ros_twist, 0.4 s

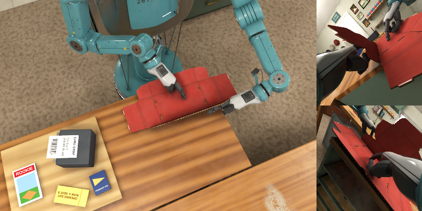R 396 -35 -9, 22 8 -97, 92 30 23, 0, tips 33 78 95, 30 115 119, 5 41 64. L 566 116 4, 4 -47 -88, -7 88 -47, 0, tips 29 -84 88, 23 -148 91, 5 -34 78. Base. Camera 784 -237 930, -34 13 -93, 37 93 -1

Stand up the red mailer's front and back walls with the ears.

right_twist: {linear: {x: 0.000, y: 0.000, z: 0.000}, angular: {x: 0.00, y: 0.00, z: 0.00}}
right_gripper: {position: 0.000}
right_thumb: {thumb_x: 0.000, thumb_y: 0.000, thumb_z: 0.000}
right_index: {index_x: -0.002, index_y: -0.016, index_z: 0.001}
right_middle: {middle_x: 0.000, middle_y: 0.000, middle_z: 0.000}
left_twist: {linear: {x: -0.040, y: 0.014, z: 0.038}, angular: {x: 0.28, y: 0.01, z: -0.26}}
left_gripper: {position: 0.000}
left_thumb: {thumb_x: 0.000, thumb_y: 0.000, thumb_z: 0.000}
left_index: {index_x: 0.021, index_y: 0.020, index_z: 0.020}
left_middle: {middle_x: 0.000, middle_y: 0.000, middle_z: 0.000}
cmd_vel: {linear: {x: 0.000, y: 0.000}, angular: {z: 0.000}}
